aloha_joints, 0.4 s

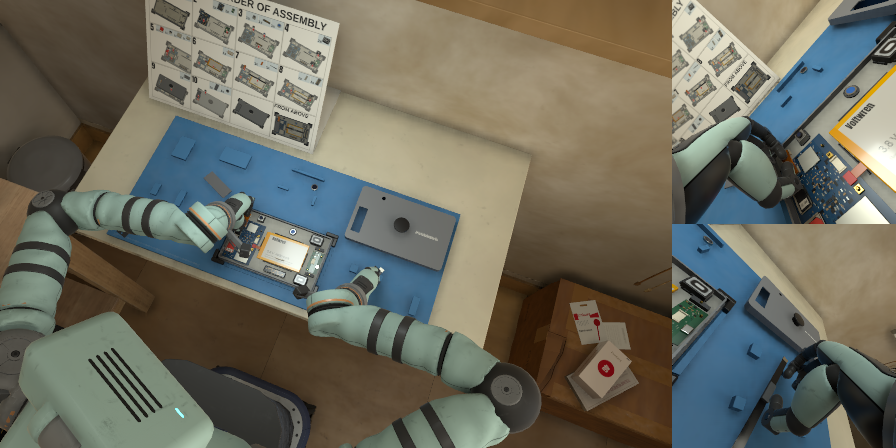R joints 99 69 -93 137 86 -109 148, 446 -203 30, 2 -9 -100, 94 -33 5, 14, tips 14 21 91, 15 59 92, 6 36 62. L joints 70 46 -57 119 77 -115 117, 503 90 13, 0 0 -100, -100 -2 0, 0, tips 15 -30 89, 16 -50 90, 6 -36 59. Torso joints 196. Base. Camera 197 -206 996, 35 10 -93, 36 -93 3
[1.221, 0.803, -0.988, 2.078, 1.352, -2.013, 2.042, 0.00, 0.015, -0.030, 0.089, 0.016, -0.050, 0.090, 0.006, -0.036, 0.059, 1.726, 1.211, -1.625, 2.398, 1.494, -1.900, 2.579, 0.18, 0.014, 0.021, 0.091, 0.015, 0.059, 0.092, 0.006, 0.036, 0.062, 0.196, 0.000, 0.000, 0.000]

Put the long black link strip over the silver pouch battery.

[1.243, 0.812, -0.979, 2.085, 1.395, -2.031, 2.053, 0.07, 0.014, -0.026, 0.090, 0.015, -0.053, 0.092, 0.006, -0.036, 0.062, 1.728, 1.211, -1.626, 2.402, 1.495, -1.903, 2.583, 0.18, 0.014, 0.021, 0.091, 0.015, 0.059, 0.092, 0.006, 0.036, 0.062, 0.196, 0.000, 0.000, 0.000]
